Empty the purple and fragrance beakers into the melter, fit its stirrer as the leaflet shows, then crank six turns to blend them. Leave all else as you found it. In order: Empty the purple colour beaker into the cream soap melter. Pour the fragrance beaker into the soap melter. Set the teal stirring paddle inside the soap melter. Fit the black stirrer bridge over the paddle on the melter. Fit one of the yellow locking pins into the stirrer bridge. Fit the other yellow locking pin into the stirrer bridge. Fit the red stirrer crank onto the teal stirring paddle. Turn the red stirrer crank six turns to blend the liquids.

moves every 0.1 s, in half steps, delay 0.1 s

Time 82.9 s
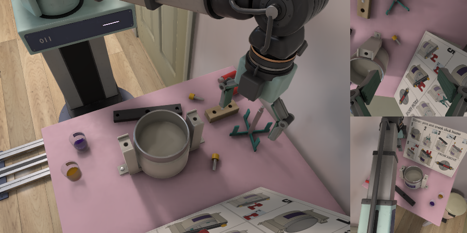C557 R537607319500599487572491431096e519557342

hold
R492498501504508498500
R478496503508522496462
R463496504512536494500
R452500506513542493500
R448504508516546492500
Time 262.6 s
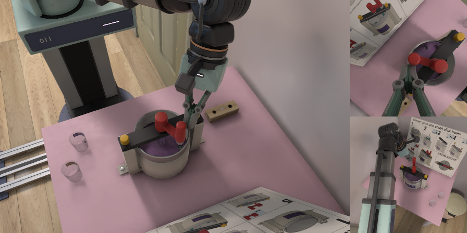C557 R509615319486592464408501539000e500569356

R396500444500500500500
R383500477
R386500519
R395500552
R420500585
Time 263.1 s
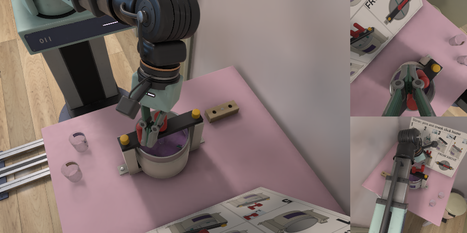C557 R487615316486592464408501539000e480569355

R450500606
R490500617
R527500615
R563500598
R590502573
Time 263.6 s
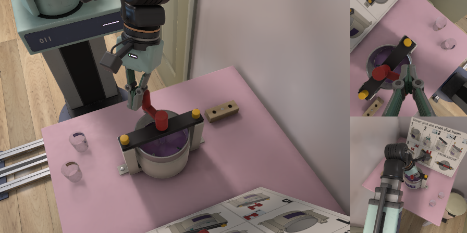C557 R486615338486592464408501539000e477570375

R608502537
R617502503
R611500463
R596500430
R564500403
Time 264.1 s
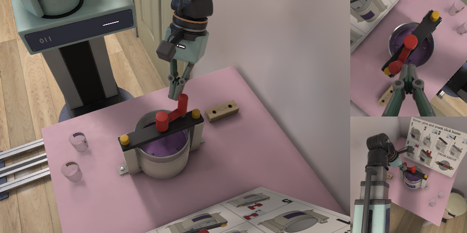C557 R508615337485592464408501539000e497569373

R532500388
R491498386
R456500391
R420500414
R396500441
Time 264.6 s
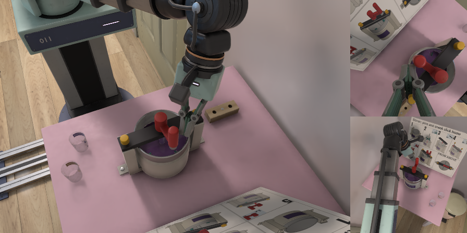C557 R504615314486592464408501539000e497569353

R384500483
R384500518
R398500555
R419500584
R454500607
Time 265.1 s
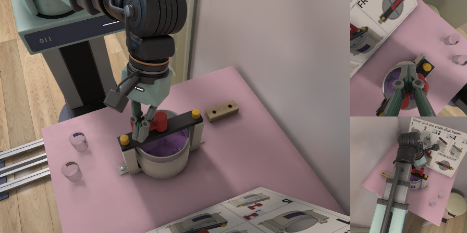C557 R484615319486592464408502539000e477569359

R487502617
R528502613
R562500599
R592500570
R610500538
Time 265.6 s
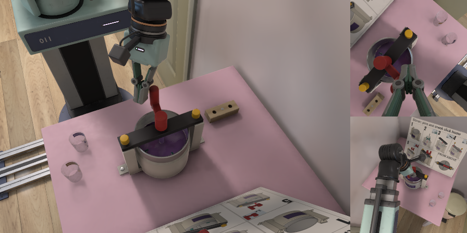C557 R490615341486592463408501539000e480570378

R615500496
R610502464
R584500442
R559500435
R532500444
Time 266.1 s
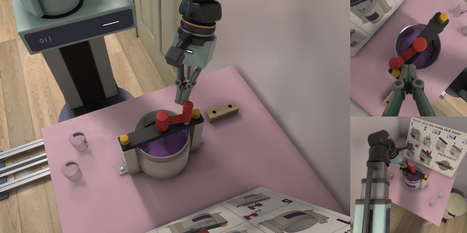C557 R510615335485592464408501539000e499569371

R515500458
R504500475
hold
hold
hold
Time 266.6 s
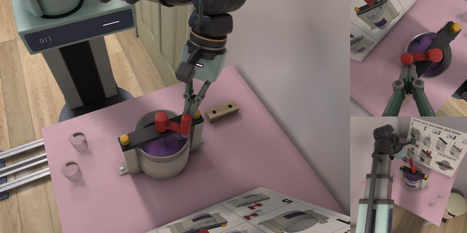C557 R511615329486592464408501539000e501569365

hold
hold
hold
hold
hold
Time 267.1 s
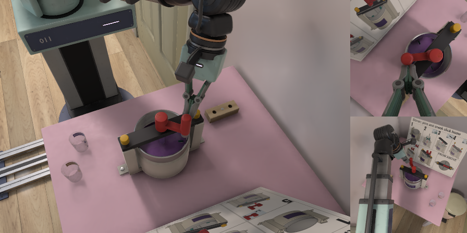C557 R511615329486592464408501539000e501569366

hold
hold
R500500497
R503500487
R503500474
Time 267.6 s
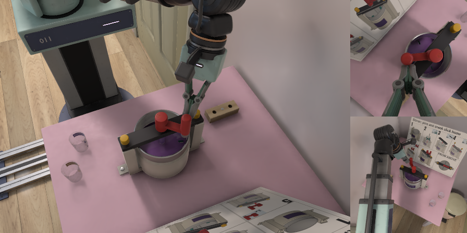C557 R511615329486592464408501539000e501569365

R497500452
R485500432
R459500419
R431502420
R403500442
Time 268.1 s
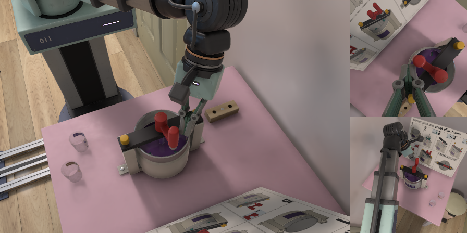C557 R506615316486592464408501539000e497569354

R387500472
R385500514
R393500548
R417500583
R444500604
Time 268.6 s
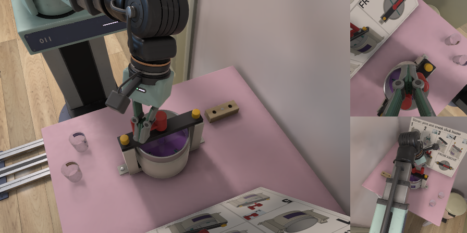C557 R483615321486592464408502539000e477569358

R484502614
R521502616
R559500600
R586500578
R607500541
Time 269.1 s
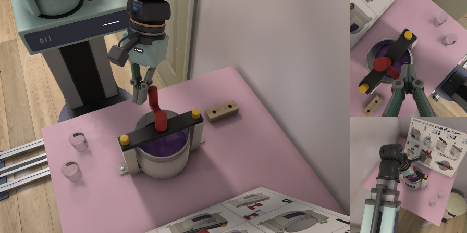C557 R489615341486592463408501539000e480570378

R616502507
R612502468
R599500435
R570500408
R538500390
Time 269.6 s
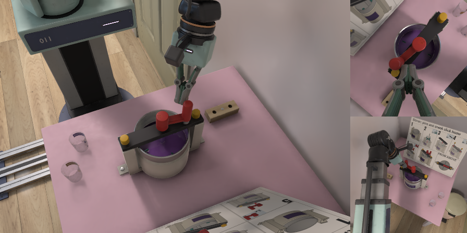C557 R510615334485592464408501539000e500569370

R495500384
R460500389
R425500411
R401500438
R385500475
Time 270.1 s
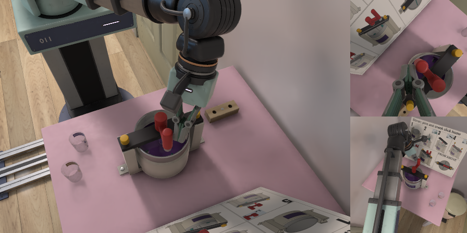C557 R502615313486592464408501539000e494569351

R383500513
R396500551
R416500581
R448500604
R483500616
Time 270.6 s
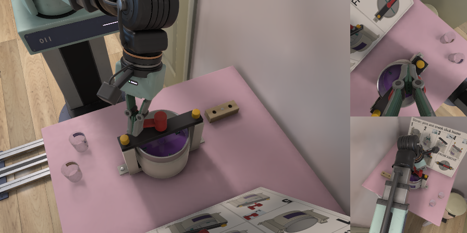C557 R482615323486592464408502539000e475570363

R523500613
R556500600
R587502574
R608502544
R616500505
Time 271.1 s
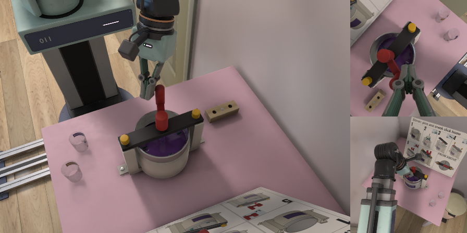C557 R494615342486592463408501539000e484570379

R613500469
R596500433
R571500406
R534500389
R497500384
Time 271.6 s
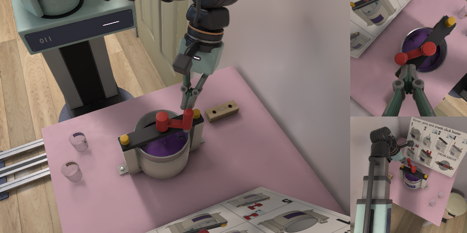C557 R512615329485592464408501539000e502569365

R456500391
R425500408
R399500441
R385500475
R384500518
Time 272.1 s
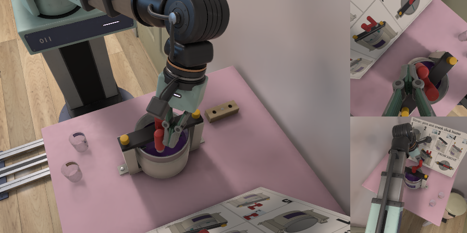C557 R497615312486592464408501539000e489569351

R394500551
R419500584
R447500603
R487502614
R522502614
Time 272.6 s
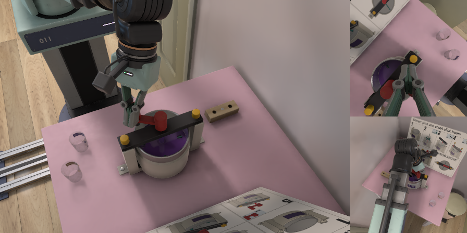C557 R481615328486592464408501539000e474570367

R560500598
R587500576
R609500540
R617502506
R611502465
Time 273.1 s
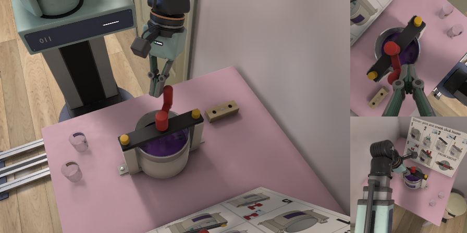C557 R501615342485592464408501539000e488570378

R595500435
R563500420
R535500420
R512498436
R500500454
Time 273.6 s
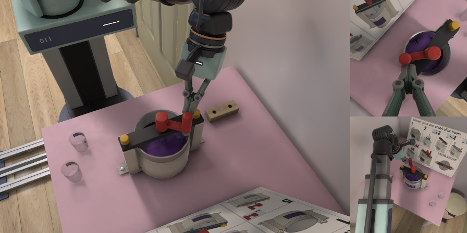C557 R512615328486592464408501539000e501569364

R499500476
R499500489
hold
hold
hold
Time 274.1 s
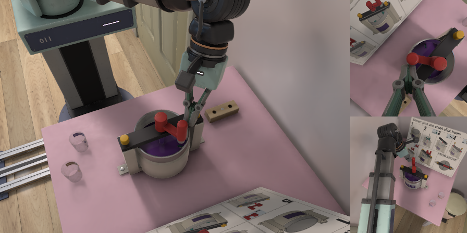C557 R511615325486592464408501539000e501569361

R500480503
R504456508
R501434524
R499426543
R491432569
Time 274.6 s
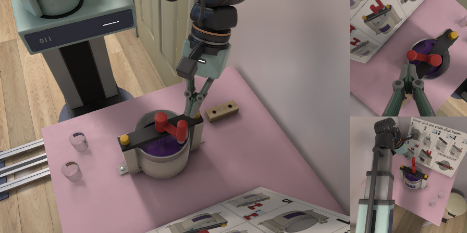C557 R512606328486592464408501539000e502561364

R484442592500500500540
R478456605500500500540
R476466608500500500540
R477476597500500500540
R481482576500500500540
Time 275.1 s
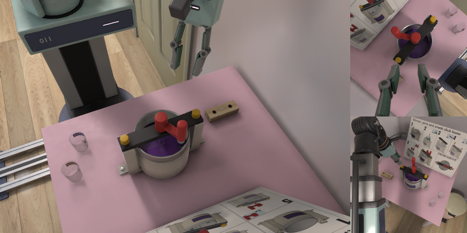C557 R508596348486592463408502539049e497554382

R489490547502500501540
R495496522502500501536
hold
hold
hold
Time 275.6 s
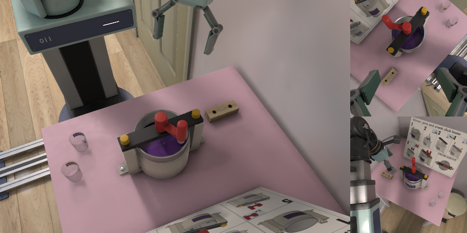C557 R506595354486592464408501539096e495553387

hold
hold
hold
hold
hold
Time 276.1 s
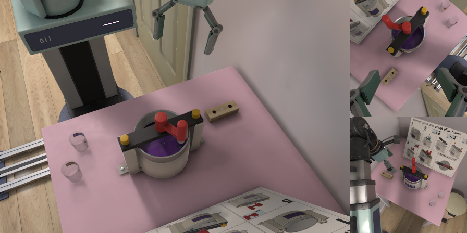C557 R507595354486592464408501539096e495553387

hold
hold
hold
hold
hold
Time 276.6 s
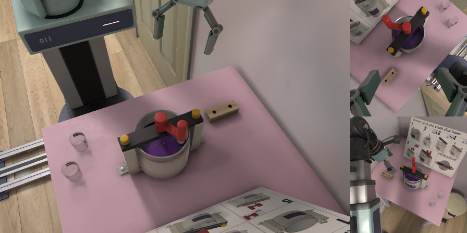C557 R507595354486592464408501539096e495553387

hold
hold
hold
hold
hold
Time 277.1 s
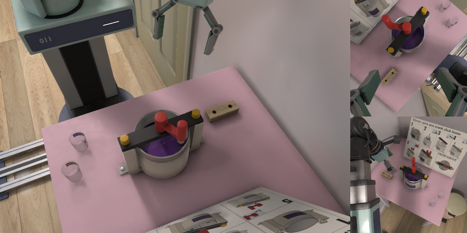C557 R507595354486592464408501539096e495553387

done
